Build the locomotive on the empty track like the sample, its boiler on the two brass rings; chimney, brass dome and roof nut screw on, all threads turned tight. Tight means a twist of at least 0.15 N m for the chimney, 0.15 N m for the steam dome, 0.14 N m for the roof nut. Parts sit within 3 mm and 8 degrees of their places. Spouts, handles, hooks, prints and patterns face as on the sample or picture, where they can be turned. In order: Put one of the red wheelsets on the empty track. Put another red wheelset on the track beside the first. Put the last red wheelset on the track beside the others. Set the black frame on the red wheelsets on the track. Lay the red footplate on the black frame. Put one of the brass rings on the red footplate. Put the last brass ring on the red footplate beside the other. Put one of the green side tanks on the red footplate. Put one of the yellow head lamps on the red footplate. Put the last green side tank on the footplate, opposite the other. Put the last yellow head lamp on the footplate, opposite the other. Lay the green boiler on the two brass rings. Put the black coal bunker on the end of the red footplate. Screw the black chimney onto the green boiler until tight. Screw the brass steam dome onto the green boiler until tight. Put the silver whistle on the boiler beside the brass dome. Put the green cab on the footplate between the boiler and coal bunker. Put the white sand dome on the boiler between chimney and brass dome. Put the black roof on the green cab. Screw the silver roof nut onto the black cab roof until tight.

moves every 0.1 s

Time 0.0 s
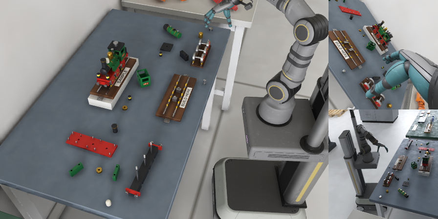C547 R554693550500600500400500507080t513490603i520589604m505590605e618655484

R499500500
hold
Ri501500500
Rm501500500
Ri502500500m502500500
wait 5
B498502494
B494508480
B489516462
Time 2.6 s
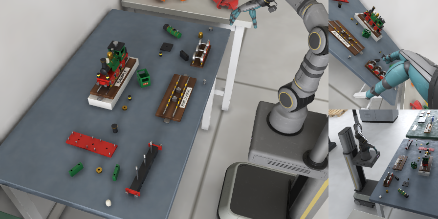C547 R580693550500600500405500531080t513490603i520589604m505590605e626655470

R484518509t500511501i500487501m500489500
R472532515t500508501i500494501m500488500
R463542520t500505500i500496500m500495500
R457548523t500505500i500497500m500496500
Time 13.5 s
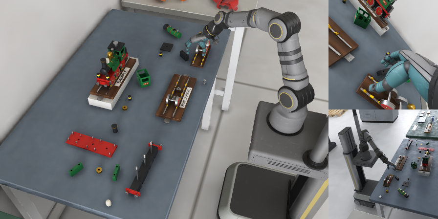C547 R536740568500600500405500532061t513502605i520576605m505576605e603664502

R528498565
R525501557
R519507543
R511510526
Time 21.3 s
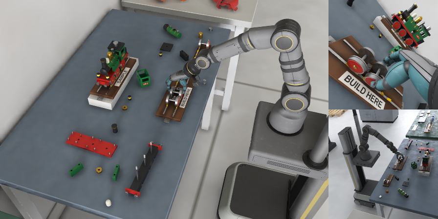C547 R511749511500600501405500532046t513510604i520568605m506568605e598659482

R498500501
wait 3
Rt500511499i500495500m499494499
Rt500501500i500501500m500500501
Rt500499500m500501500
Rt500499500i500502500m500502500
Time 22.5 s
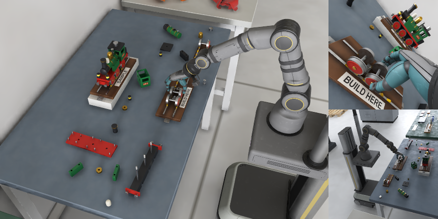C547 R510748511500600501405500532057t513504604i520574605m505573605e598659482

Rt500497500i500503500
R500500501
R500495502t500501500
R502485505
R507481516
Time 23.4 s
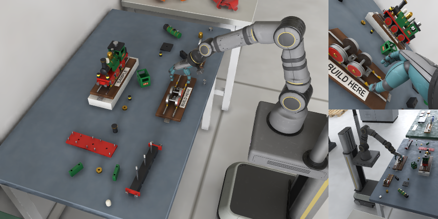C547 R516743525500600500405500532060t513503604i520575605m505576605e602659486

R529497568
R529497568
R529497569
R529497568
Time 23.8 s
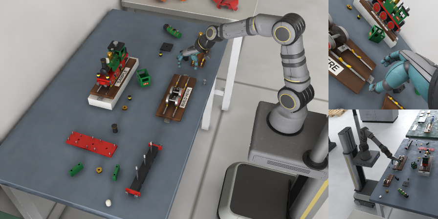C547 R525742546500600500405500532060t513503604i520575605m505576605e603660494

R530497569500501500500
R530497568e497515530
R530498568
R529498568
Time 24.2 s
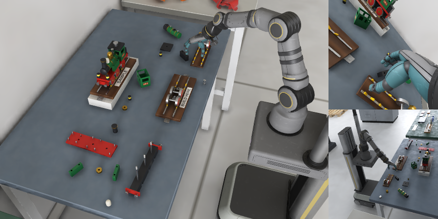C547 R534741568500600500405500532060t513503604i520575605m505576605e603665504

R529498568
R529497568
R529497567
R526501558
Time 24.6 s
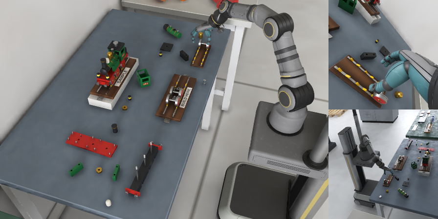C547 R542740587500600500405500532060t513503604i520575605m505576605e603673516

R519507542
R512510526
hold
hold
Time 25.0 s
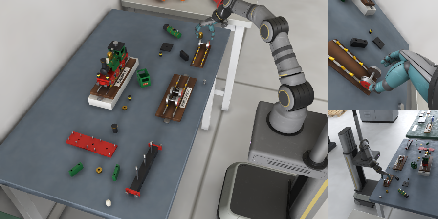C547 R549742600500600500405500532060t513503604i520575605m505576605e603681523

hold
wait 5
R499500499
hold
hold
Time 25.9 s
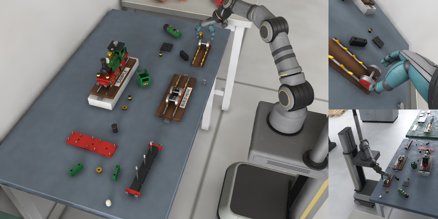C547 R549743600500600500405500533060t513503604i520575605m505576605e603681523

hold
hold
R500505500
R500510500
R500515499
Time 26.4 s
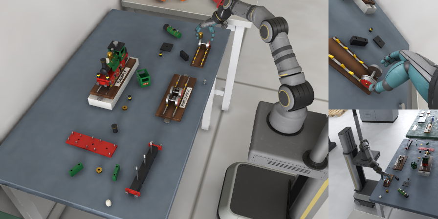C547 R549745600500600500405500532060t513503604i520575605m505576605e603682524

R500515499
R500514500
R500511500
hold
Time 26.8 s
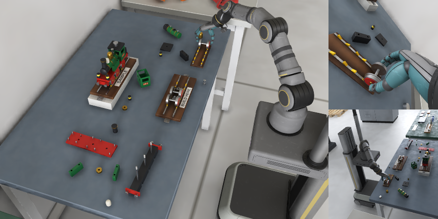C547 R549749600500600500405500532060t513503604i520575605m505576605e603683524

hold
hold
hold
R500501500t500503500i500497500m500497500
R500502500t500505500i500495500m500495500
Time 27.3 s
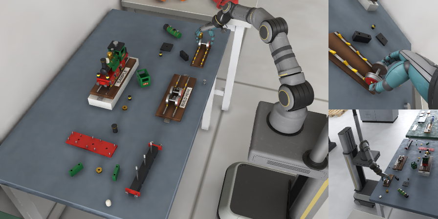C547 R549750600500600500405500533057t513504604i520574605m505574605e603683524

R500502500499499499500t500505500m500495500
Rt500505500i500495500m500495500
Rt500505500i500495500m500495500
R500499500500500500500t500505500i500495500m500495500
Ri500498500m500499500
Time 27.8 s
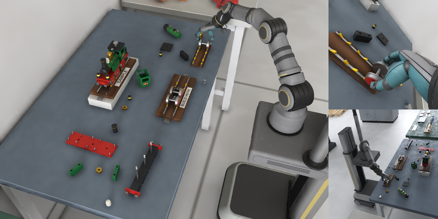C547 R549750600500600499405501532048t513508604i520569605m505569605e603684525

Rt500512499i500495500m500495499
Rt501520497i499491499m500491498
R499498499t501521497i499490499m500490498
R498490497t501521497i499488499m499489498
R496482492
R490481477
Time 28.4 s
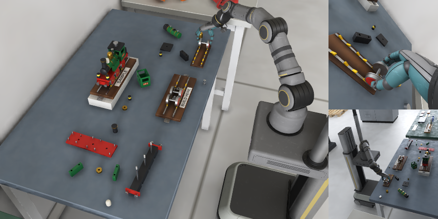C547 R548748600500600500405500532046t513510605i520568606m505569605e603682524

R482486460t501522496
R476492445
R472495438
R472496436500500500500
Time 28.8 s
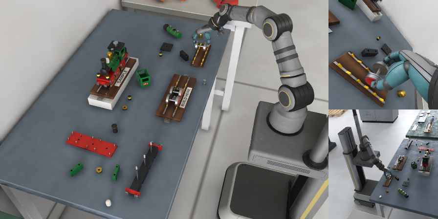C547 R542745585500600500405500532046t513510605i520568606m505569605e603672515

R472497435
R472497435
R472497435
R472497435
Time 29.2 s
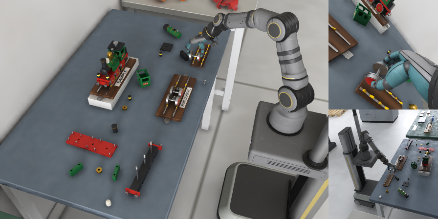C547 R533744565500600500405500532046t513510605i520568606m505569605e602665503

R471497435
R471497435
R471497435
R472497436500500501500
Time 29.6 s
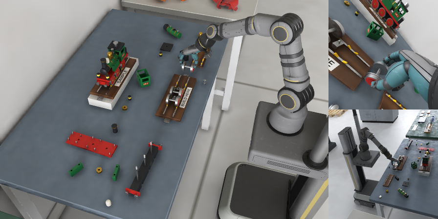C547 R524743544500600500405500532046t513510605i520568606m505569605e602661493

R474498440
R480503453
R486508469
R492509484
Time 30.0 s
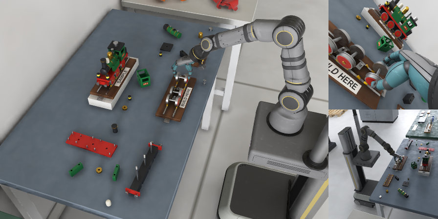C547 R517743529499600500405499532046t513510605i520568606m505569605e602659487

hold
R499502498
hold
hold
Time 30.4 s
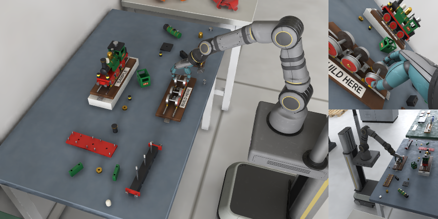C547 R516745526499600500405499532046t513510605i520568606m505569605e601659487

hold
hold
hold
R500500501
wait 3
R500502501
R500504501500500499500
R500506500
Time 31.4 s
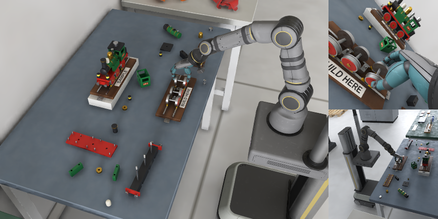C547 R516746526499600500405499532046t513510605i520568606m505569605e601659487

R499506500
R500506500
R500506500
hold
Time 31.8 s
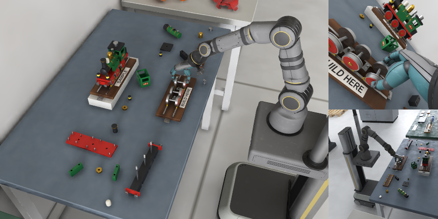C547 R516748526500600500405500532046t513510605i520568606m505569605e600660488

hold
R499500501
R498500501
hold
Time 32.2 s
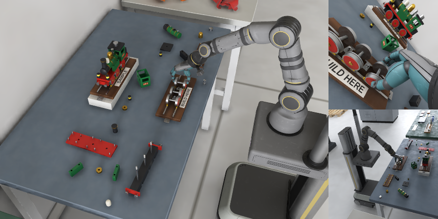C547 R516749526500600500405500532046t513510605i520568606m505569605e599660488

hold
Rt502522496
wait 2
Rt501511499i499494499m500495499
Rt499500500i500499500m500499500
R500499501t500499500i500501500m500501500
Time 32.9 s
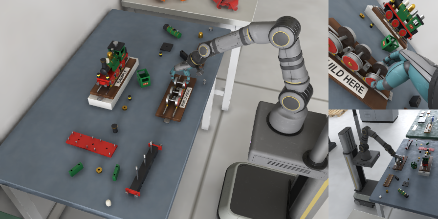C547 R516749526500600500405500532047t513509605i519569605m505569605e599660488

Rt500499500i500502500m500502500
Rt500499500i500502500m500502500
Rt500498500i500503500m500503500
Rt500495500i500504500m500504500
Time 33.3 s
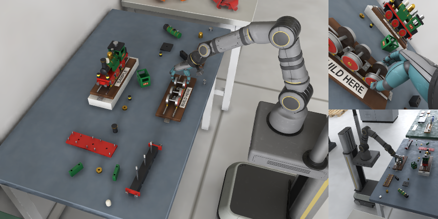C547 R516749526500600500405500532052t513507605i520571606m505571605e599660488

Rt500497500i500503500m500503500
hold
hold
R500495500
R500486500
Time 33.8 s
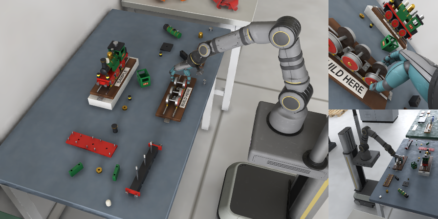C547 R516748526500600500405500532057t513504605i520574606m505574605e599660488

R498477494
R494472484
R489473469
R484479453
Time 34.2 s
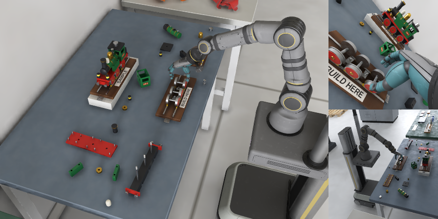C547 R514740521500600500405500532057t513504605i520574606m505574605e602659484

R480485442
R478489436
R477490434499501500500
R477491433
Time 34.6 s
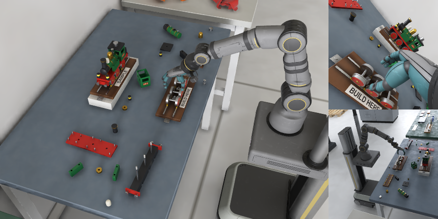C547 R507736501500600500405500532057t513504605i520574606m505574605e602658478

R478491433
R477491433
R477491433500501500500
R477491433
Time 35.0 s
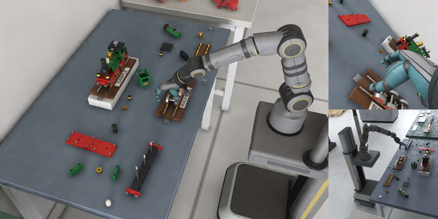C547 R499733479501600500406501533057t513504605i520574606m505574605e599659473

R478491433
R478491433500501501500
R478491433
R477491433
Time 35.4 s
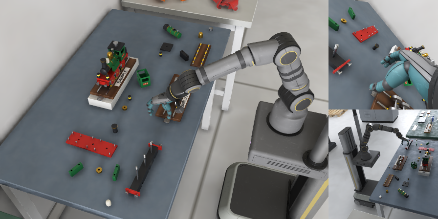C547 R493731461500600500406500534057t513504605i520574606m505574605e593662467

R477491433500501500500
R478491433
R478491433
R478491433499501501500
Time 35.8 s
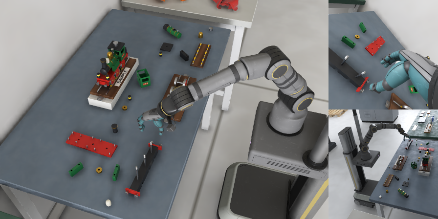C547 R485728436501600500406501535057t513504605i520574606m505574605e584668459

R478492435
R479492437
R482495445
R487501459
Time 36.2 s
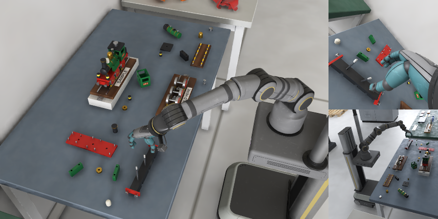C547 R479726419500600500407500536057t513504605i520574606m505574605e574682448

R492506474
hold
R498503495500500500500
hold
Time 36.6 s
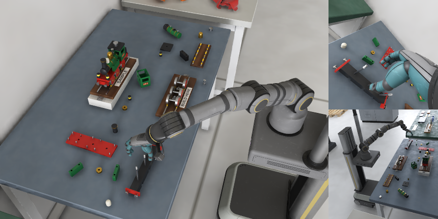C547 R477728412500600500407500536057t513504605i520574606m505574605e570692444

hold
hold
hold
R500507501t500501500i500499500m500498500
R500515502t500507500i500494500m500495500
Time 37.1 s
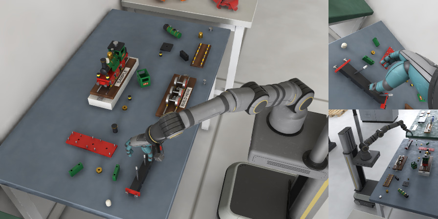C547 R477728412500600500407500536057t513504605i520574606m505574605e570693444

R500521502t500510500i500491500
R500523502t500504500i500496500m500495500
R500524501t500504500i500496500m500495500
R500525501t500501500i500499500m500499500
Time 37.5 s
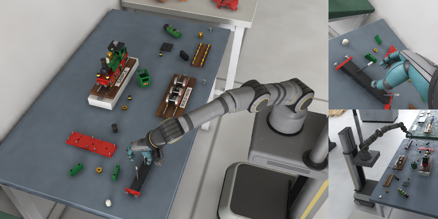C547 R477735412500600500407500536043t513511605i520567606m505568605e571691444

R500525501t501508499i500495499m500497499
R500525501t500499500i500499500m500499500
R500525501t500507499i500496499m500495499
R500525501t500499500i500501500m500499500
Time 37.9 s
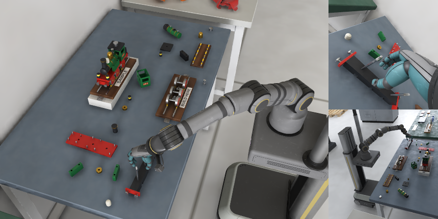C547 R477743412500600500407500536037t513515604i520564605m505565605e571691444

R500525501t500499500
R500524501
R500521501
R501516501
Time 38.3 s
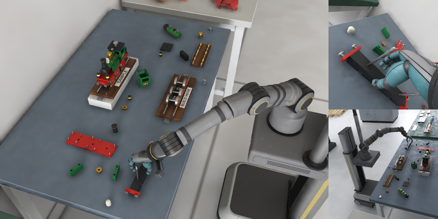C547 R477751412500600500407500536037t513514604i520565605m505565605e570693443

R501510501
hold
hold
hold
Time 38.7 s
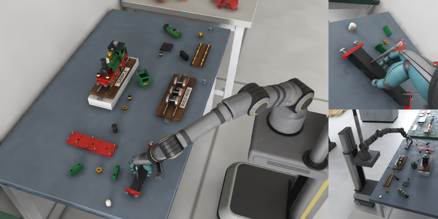C547 R477754412500600500407500536038t513514604i520565605m505565605e570693443

hold
R500500500t500505500i500496500m500496500
hold
R500501501i500496500m500496500
Rt500504500i500496500m500496500
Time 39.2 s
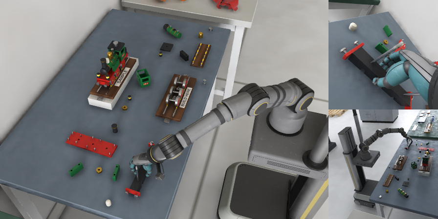C547 R477754412500600500407500536030t513518604i520561605m505561605e570694443

R500500501t500504500i500496500m500496500
Ri500496500m500496500
Rt499500500i501500500m501500500
Rt501509498i500496499m500497499
Rt502518495i499492498m500493497
R500498501t502524492i498489497m499489496
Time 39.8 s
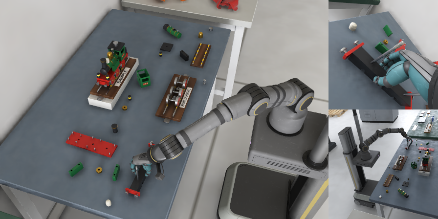C547 R477754412500600500407500536024t513522604i520558605m505558605e570694443

R500489501
R501480502t502523492i499488497m500488496
R508471508500496501500
R516469514500491500500
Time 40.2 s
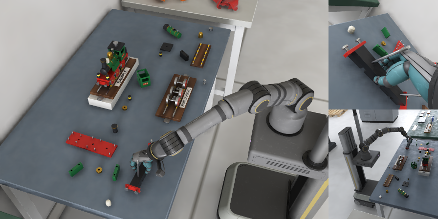C547 R478749413500600500406500534022t513522604i520557605m506558605e571691443

R522473520501481500500
R524481522502472499500
R524487521503465500500
R523491520503461500500
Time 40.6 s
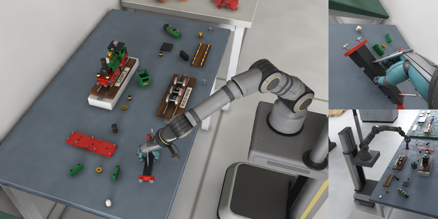C547 R485744419500600502400500505022t513522604i520557605m506557605e578676452

R523492519503460500500
R523492520503459501500
R522492520503459501500
R522492520502459501500
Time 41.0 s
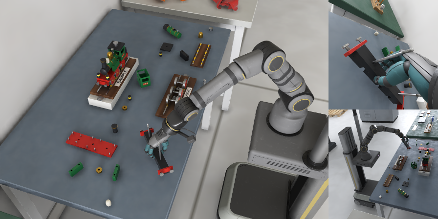C547 R492743425498600505408500461022t513522604i520557605m506557605e582668466

R522492519502460501500
R522492519502460502500
R522491519502460502500t503523492
R522491520501459502500
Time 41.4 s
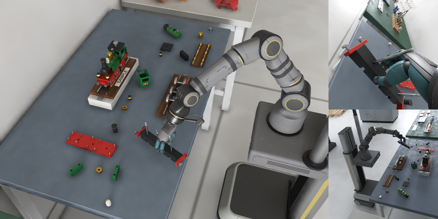C547 R499741431494600506433501426022t513522604i521557605m506557605e583667481

R522491520501459502500
R522491520500459502500e497516545
R522491520500459503500e496518540
R521491521500459502500
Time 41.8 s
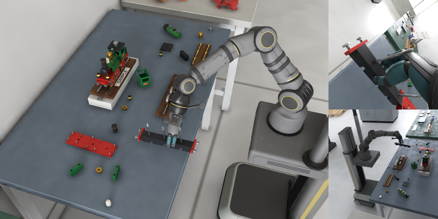C547 R506739437489599504472501404022t514522604i521557605m506557605e583671494

R522492521500459502500
R522492521499459502500
R522492521499459502500
R522492521499459502500
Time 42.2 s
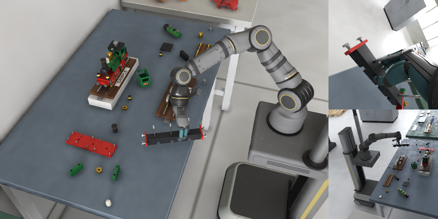C547 R512737443486599498516500401022t514522604i521557605m506557605e581677503

R522493521499459502500
R522493521498460502500
R522493522498460502500
R522493522498460502500
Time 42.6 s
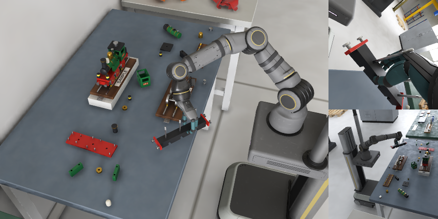C547 R519736449486598491557500418022t514522604i521557605m506557605e580681506

R521493521498459502500
R521494521498459501500
R521494521498461501500
R522493521498464500500
